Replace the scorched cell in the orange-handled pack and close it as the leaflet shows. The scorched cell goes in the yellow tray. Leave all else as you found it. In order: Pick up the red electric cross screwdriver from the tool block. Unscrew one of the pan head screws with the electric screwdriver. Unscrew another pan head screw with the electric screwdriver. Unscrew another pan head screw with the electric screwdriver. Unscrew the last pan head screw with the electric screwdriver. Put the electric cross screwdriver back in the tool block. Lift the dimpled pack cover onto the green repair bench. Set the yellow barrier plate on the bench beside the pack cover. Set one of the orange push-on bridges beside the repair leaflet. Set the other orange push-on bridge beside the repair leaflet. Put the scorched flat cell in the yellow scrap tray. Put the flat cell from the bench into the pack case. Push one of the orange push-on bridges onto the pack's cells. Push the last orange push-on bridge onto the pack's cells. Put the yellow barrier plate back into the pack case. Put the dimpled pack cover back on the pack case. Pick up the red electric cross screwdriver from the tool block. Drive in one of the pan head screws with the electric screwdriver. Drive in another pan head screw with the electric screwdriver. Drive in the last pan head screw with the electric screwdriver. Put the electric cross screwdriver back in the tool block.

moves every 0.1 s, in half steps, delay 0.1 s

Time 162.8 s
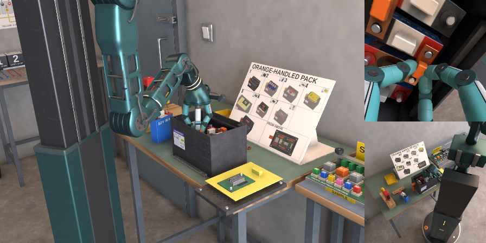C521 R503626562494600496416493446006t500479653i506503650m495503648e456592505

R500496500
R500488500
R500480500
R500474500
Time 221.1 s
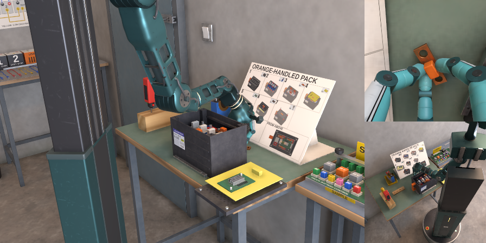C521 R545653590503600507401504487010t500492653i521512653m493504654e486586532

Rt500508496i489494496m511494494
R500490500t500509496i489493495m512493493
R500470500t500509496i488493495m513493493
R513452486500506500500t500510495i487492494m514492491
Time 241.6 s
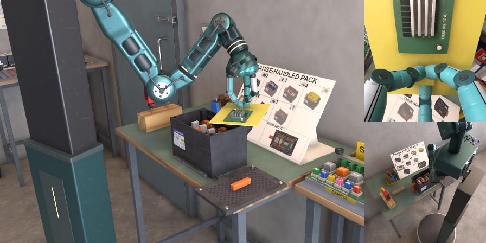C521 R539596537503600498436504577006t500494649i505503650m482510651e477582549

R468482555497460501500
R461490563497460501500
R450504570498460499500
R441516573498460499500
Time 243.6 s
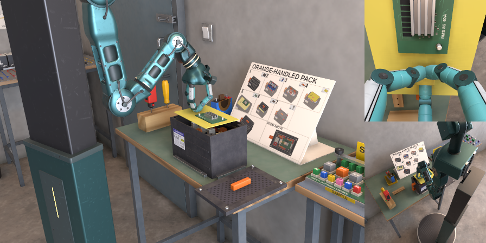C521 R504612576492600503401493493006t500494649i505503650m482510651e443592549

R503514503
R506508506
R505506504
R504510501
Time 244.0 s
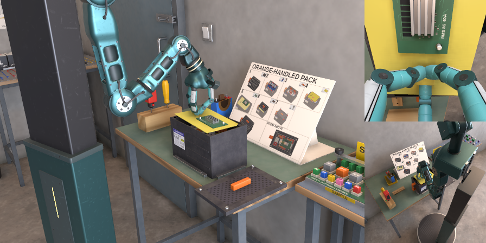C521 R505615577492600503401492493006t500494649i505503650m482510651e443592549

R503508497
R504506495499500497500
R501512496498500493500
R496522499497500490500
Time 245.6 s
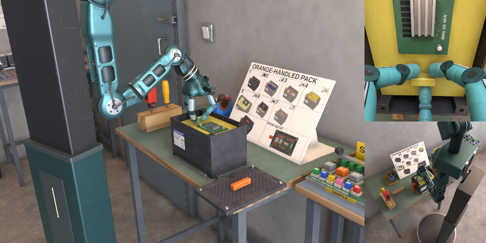C521 R505622576502600500400501493028t500480646i514508649m472516650e435592545

Rt500497504i510506503m503498502
Rt500501503i507504503m508495503
R500502500m508495502
Rm509495502
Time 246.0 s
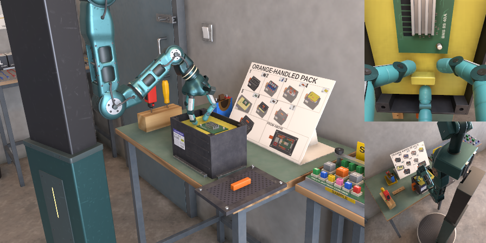C521 R505621577502600500400502493035t500477650i523513651m475514653e435592545

Rt500501500m510494500
Rm509495499
R501502496t500493502i502501501m494503499
R501482498t500493503m490506500
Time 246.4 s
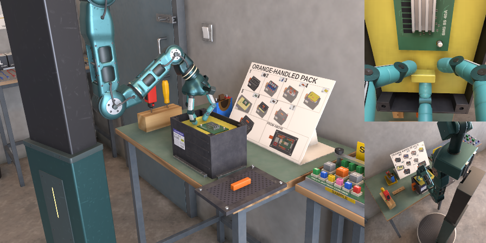C521 R505621577502600500400502493029t500478650i523514651m483510653e435592545

R501456496m489506500
R506434487500508500500m495503500
R513430475499518502500m499500500
R520448460499528502500m502499500
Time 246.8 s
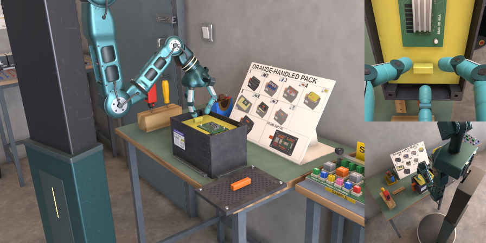C521 R506610574501600500400501499043t500471653i525514652m473516652e441592548

R528472450499534502500
R530486443500538500500
R531490441500540500500
R529494440500540500500
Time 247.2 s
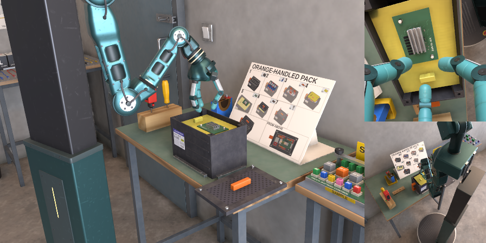C521 R511606564501600500402501521041t500471653i525514652m475515652e446591550

R530496443498538499500
R530500443498538499500
R530502443500538500500
R529506440500538500500
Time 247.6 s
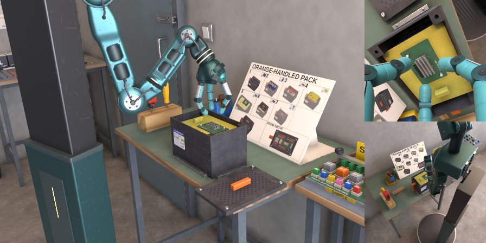C521 R517605552501600500412501547041t500471653i525514652m475515652e452591550

R530508438498538499500
R530514436498540499500
R531520435498540499500
R530530432500538500500
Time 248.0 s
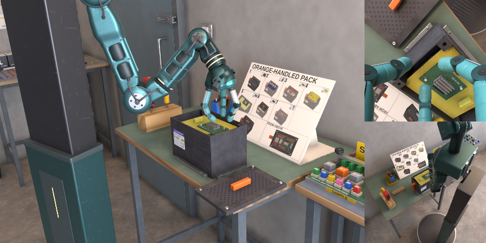C521 R524608538501600500431500573041t500471653i525514652m475515652e458589547

R531540430500538500500
R528550431500538500500
R527554435498540499500
R521550446498540499500
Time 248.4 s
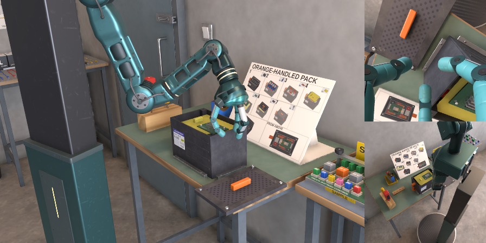C521 R530618523500600501454499589041t500471653i525514652m475515652e462588544

R516542459498538499500
R513534469498538499500
R509530474498538499500
R507526479500538500500
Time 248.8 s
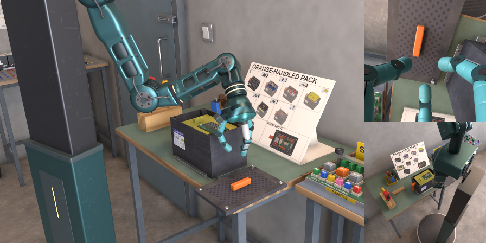C521 R533625516500600500480500598041t500471653i525514652m475515652e466587542

R503524484500538500500
R505520487500540500500
R504520489500540500500
R504520489500538500500
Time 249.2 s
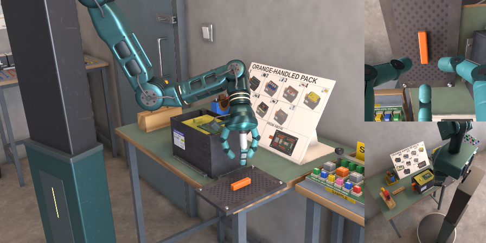C521 R534630513500600500508500600041t500471653i525514652m475515652e471585541

R501522490499538502500
R501524490499538502500
R503528491500538500500
R503534492500530500500
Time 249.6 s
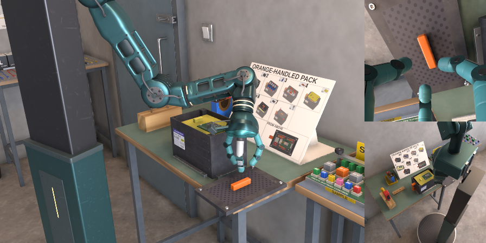C521 R534635511500600500532500595041t500471653i525514652m475515652e475583540

R502534494500522500500
R499522497500512500500
R500508500
hold
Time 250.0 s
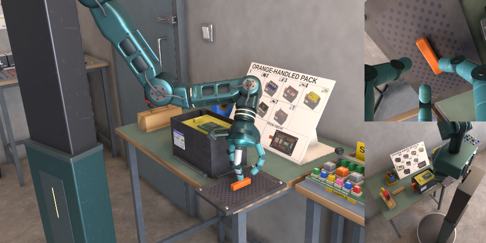C521 R534640510500600500545500589041t500471653i525514652m475515652e477581538

hold
R499524502
R499548502500498500500
R499556502
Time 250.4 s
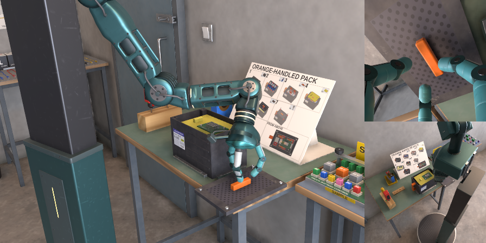C521 R534645510500600500544500590041t500471653i525514652m475515652e478581538

R501542503
R499522502
hold
R498502499
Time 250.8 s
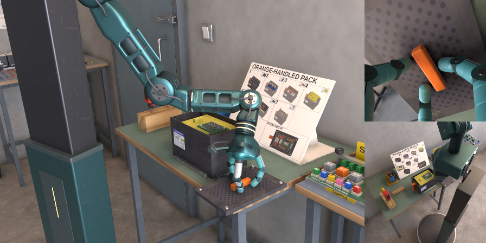C521 R534651510500600500544500590041t500471653i525514652m475515652e478581538

hold
Rt500504499i498499500m502499500
Rt500506499i496498500m504498500
Rt500506500
Rt500504500m504498500
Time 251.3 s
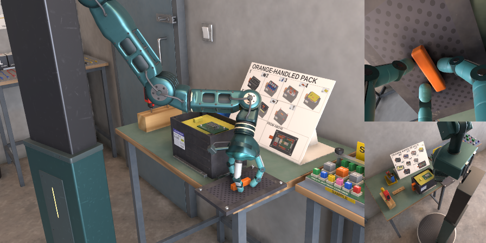C521 R534651510500600500544500590034t500476652i522513652m478513652e478581538

Rt500504500i497498500m504498500
Rt500505500i497498501m504498500
Rm504498500
Rt500504500i501501500m504497500
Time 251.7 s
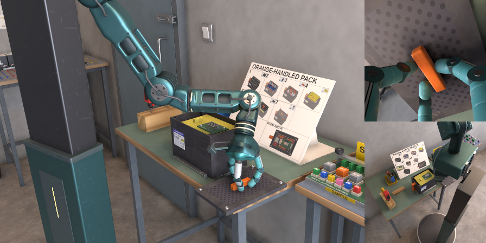C521 R534651510500600500544500590027t500481652i521512652m481511652e478581538

Rt500505500m504497500
Rm504497500
Rt500504500m505497500
Rt500505500
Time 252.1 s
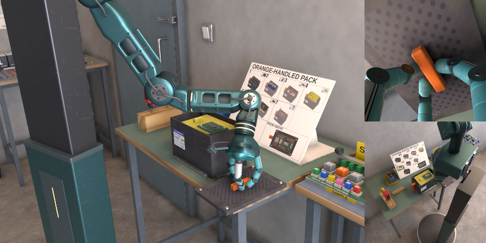C521 R534651510500600500544500590020t500486652i521512652m486508653e478581538

R500500500m505497500
Rt500505500m505497500
Rt500499500m505497500
Rm505497500
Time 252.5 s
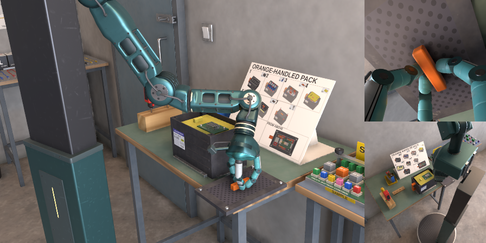C521 R534651510500600500544500590014t500490653i522513652m491505653e478581538

Rt500500499m504498499
Rt500514493i485491493m515491489
Rt500526485i471483482m528484475
Rt500531479i462478472m535480464
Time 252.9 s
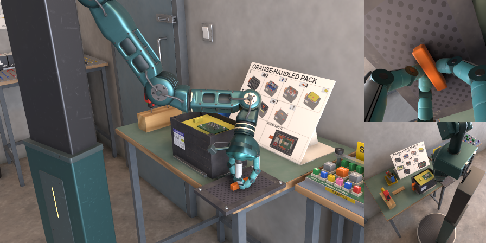C521 R534651510500600500544500590009t500492651i521512652m494503652e478581538

R500496500t500526482i466480476m532482470
R500482500t500520487i473484483m526485478
R502462501t500519488i474485484m525486479
R502432501t500522485i470483481m528484475
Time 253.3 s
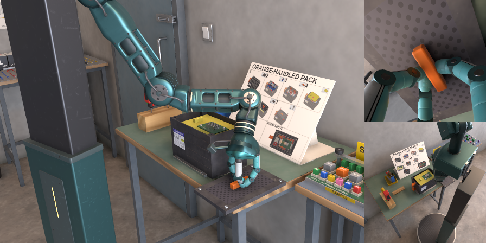C521 R534649510500600500544500590007t500494651i520512651m495503651e478581538

R501408498t500521486i472484482m527485477
R502398494500494500500t500523484i469482479m530483473
R503404491500484500500t500526481i465480475m532481468
R506424483500474500500t500527480i464479473m534481466
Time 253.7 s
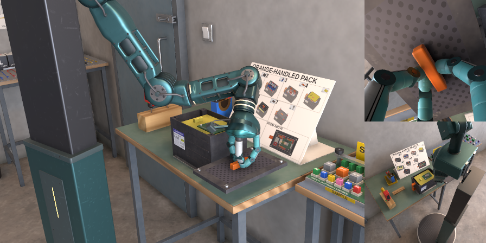C521 R535631510500600500541500591007t500494650i520512651m495503651e477581538

R506442477500466500500
R507454473500460500500
R507458473500458500500
R508460477500460500500
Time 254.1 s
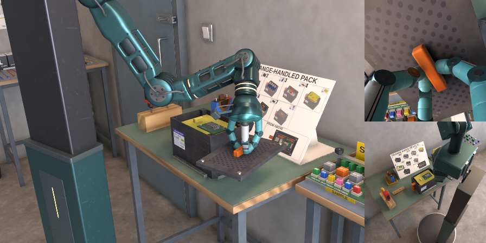C521 R536619505500600500517500599007t500494650i520512651m495503651e477581537

R508460482500460500500
R506462489498460499500
R503462497500460500500
R501464509500460500500
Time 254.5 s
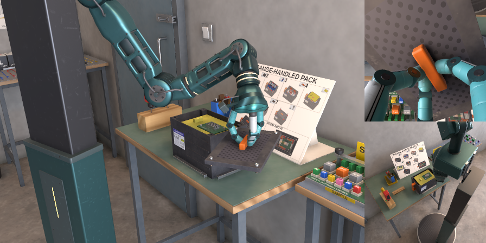C521 R537611502500600500488500599007t500494650i520512651m495503651e477581535

R502464520500460500500
R497468539500460500500
R493468557500460500500
R488472578500460500500
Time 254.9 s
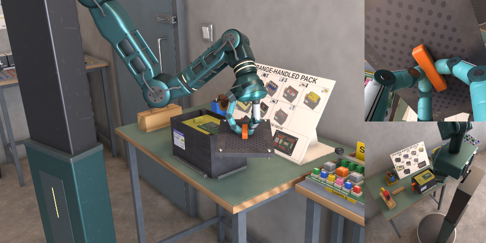C521 R537604509500600500457500590007t500494650i520512651m495503651e476582537

R482476595500460500500
R473482607502462501500
R466488609502464501500
R459494606500466500500
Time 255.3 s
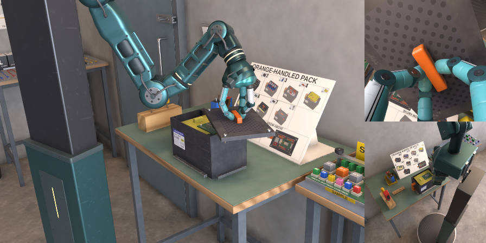C521 R533600530500600500434500575007t500494650i520512651m495503651e470585545

R453498606500468500500
R451502606502470501500
R449506603502472501500
R448512602501472503500
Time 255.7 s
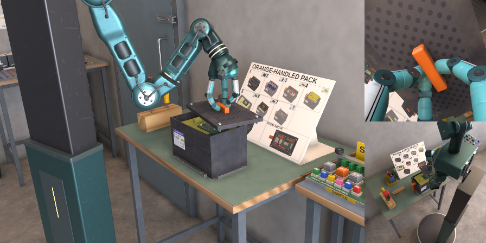C521 R523601551501600499419501559007t500494650i520512651m495503651e461588552

R450518597501474503500
R458526579502480501500
R470530555502486501500
R485522526
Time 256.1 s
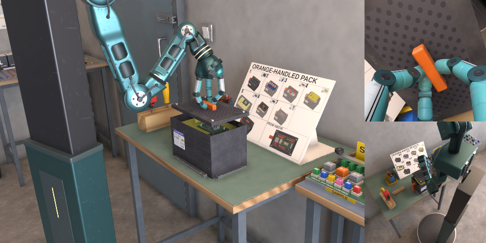C521 R514606568500600499411501545007t500494650i520512651m495503651e452590554

hold
R500500500
hold
hold
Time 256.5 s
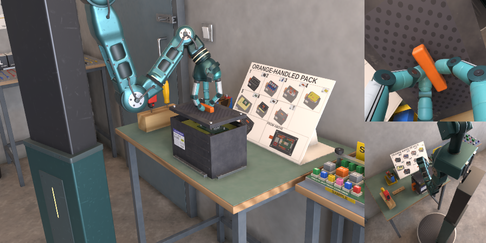C521 R514607569500600500411500545007t500494650i520512651m495503651e452590554

hold
R499510502
R499522502499500497500
R497526501
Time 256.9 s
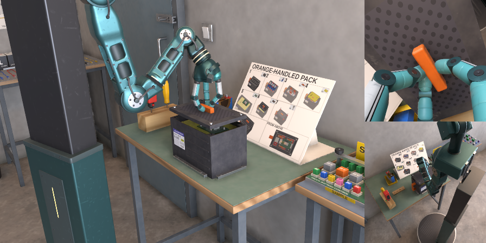C521 R514609569500600499411501545007t500494650i520512651m495503651e450591553

R498522499
R498518499
R500514500
R500508500
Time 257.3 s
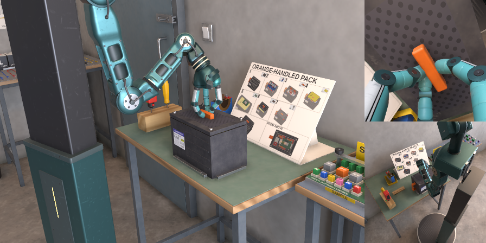C521 R513613569501600499411501545007t500494650i520512651m495503651e448591552

hold
hold
R499504502500502500500
R498504506
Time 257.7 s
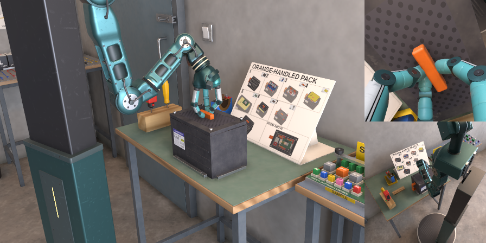C521 R513613569501600499411502545007t500494650i520512651m495503651e447591552

hold
R499504504
R502504501
R504504495
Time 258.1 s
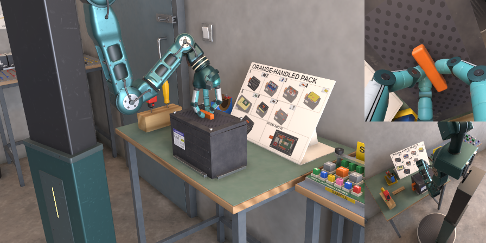C521 R513613569502600500411502546007t500494650i520512651m495503651e447591552

hold
hold
R502500501
R499500502
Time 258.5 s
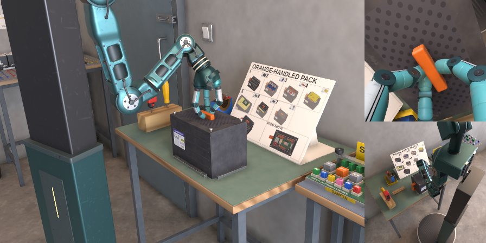C521 R514614569501600499411502546007t500494650i520512651m495503651e447591552

hold
R497500503
hold
hold
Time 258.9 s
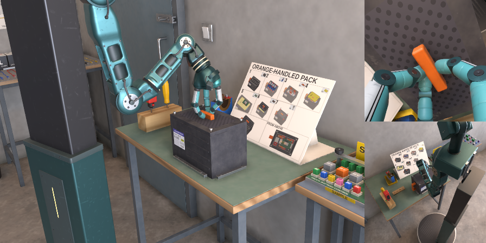C521 R514614569501600499411502546007t500494650i520512651m495503651e447591552

R500502500t500510492i481489489m518489485
Rt500485501i510506500m492505500
Ri509505499
R500498500t500482502i509505498m491505499
Rt500484502i511506499m491505499
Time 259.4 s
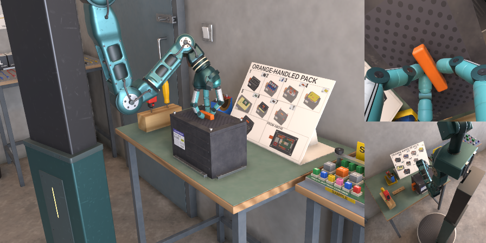C521 R514614570501600499411502546023t500482651i526515650m490506650e447591552

R500500500t500484502i504502501m489506501
Rt500492501i499499503m486508503
Ri495497502
Rt500501500i495497501
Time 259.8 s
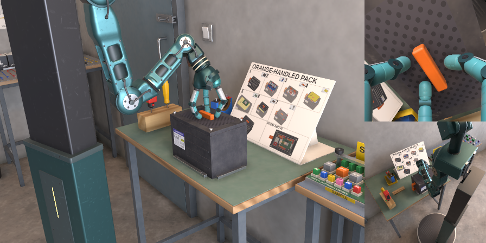C521 R513614569502600499411502546045t500468652i532518651m479512651e447591552

Ri493496501m495503501
Ri493496501m494503502
Ri493496501m493504502
R502500501i496498500m495503501
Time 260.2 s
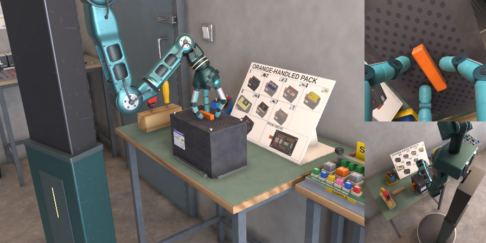C521 R513614569501600499411502546045t500468652i526515652m473516652e447591552

R502480501i501501500m499500500
R501456504500498500500t500499500i505503499m502499499
R493444525500486500500t500498500m502499499
R484450547499474502500t500494500i508504500m498501500
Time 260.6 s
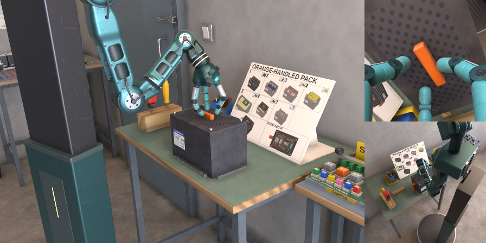C521 R513608570502600500411502545045t500468652i525514652m472516652e451590554

R476466562499464502500t500490500i511506500m492505500
R473484567499462502500t500490500i510506500m491505500
R468494574499460502500i507504500m493504500
R464494579502460501500
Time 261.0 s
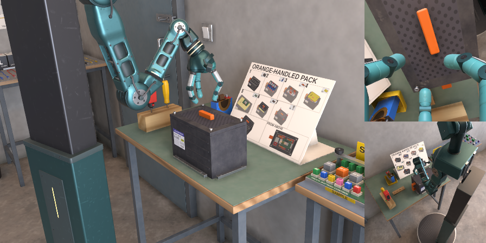C521 R509602583501600499402501521065t500458653i535520652m465520652e452590559

R459492581502460501500
R453488585502460501500
R448488588501460503500
R446486589501462503500
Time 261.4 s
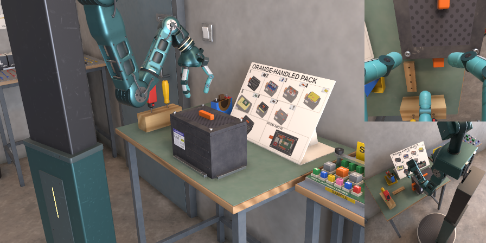C521 R501600598501600499400501496069t500456652i537521652m463521652e452589563

R443486590501462503500
R443484592502460501500
R441484590502460501500
R443484586502460501500
